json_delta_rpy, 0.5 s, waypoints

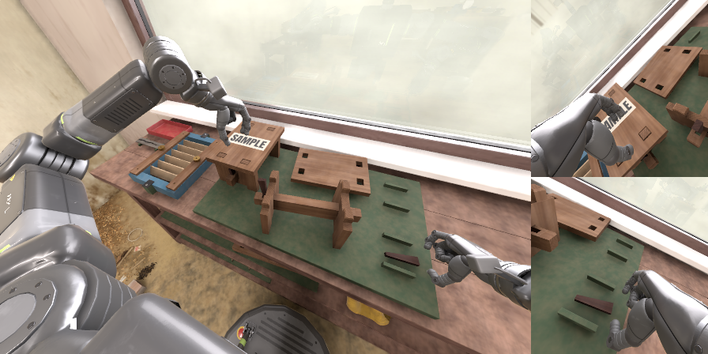R 415 -240 47, -1 27 -96, 100 2 0, 32, tips 15 14 108, 16 79 109, 6 43 74, -10 40 66, -22 40 59. L 467 306 242, -1 -3 -100, -97 23 1, 52, tips 15 -13 124, 23 -80 126, 6 -80 125, -10 -40 66, -22 -39 59. Base. Camera 123 36 526, 60 32 -73, 43 -90 -5

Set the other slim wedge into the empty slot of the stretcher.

{"right": {"position": {"x": -3.8, "y": 5.9, "z": -23.3}, "rotation": {"roll": 10.1, "pitch": -0.2, "yaw": -0.4}, "grip": 0.21, "thumb": {"thumb_x": 1.5, "thumb_y": 10.0, "thumb_z": -2.7}, "index": {"index_x": 1.5, "index_y": -9.7, "index_z": -3.0}, "middle": {"middle_x": 0.0, "middle_y": 0.0, "middle_z": -1.0}, "ring": {"ring_x": 0.0, "ring_y": 0.0, "ring_z": -1.0}, "little": {"little_x": -0.1, "little_y": 0.2, "little_z": -0.5}}, "left": {"position": {"x": 0.1, "y": 0.1, "z": -0.1}, "grip": 0.55, "thumb": {"thumb_x": -0.3, "thumb_y": 0.5, "thumb_z": -0.2}, "index": {"index_x": 0.0, "index_y": 0.6, "index_z": -0.4}, "middle": {"middle_x": -0.6, "middle_y": 0.7, "middle_z": 0.1}, "ring": {"ring_x": 0.0, "ring_y": -0.1, "ring_z": -0.2}, "little": {"little_x": 0.6, "little_y": 0.1, "little_z": -0.2}}, "base": {"forward": 0.2, "left": 0.0, "turn_left": 0.0}}
